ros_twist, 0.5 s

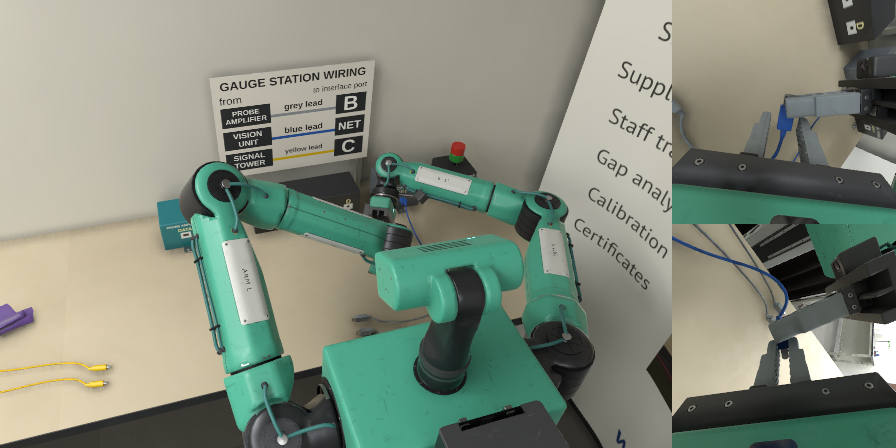R 516 -84 980, -74 39 -54, -41 38 83, 12. L 491 -95 978, 57 -20 -80, 58 -59 56, 32. Base. Camera -353 315 1927, 70 -24 -67, -29 -96 3

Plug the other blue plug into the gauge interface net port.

right_twist: {linear: {x: 0.000, y: 0.000, z: 0.000}, angular: {x: 0.00, y: 0.00, z: 0.00}}
right_gripper: {position: 0.000}
left_twist: {linear: {x: 0.001, y: 0.000, z: 0.000}, angular: {x: 0.00, y: 0.00, z: 0.00}}
left_gripper: {position: 0.000}
cmd_vel: {linear: {x: 0.000, y: 0.000}, angular: {z: 0.000}}
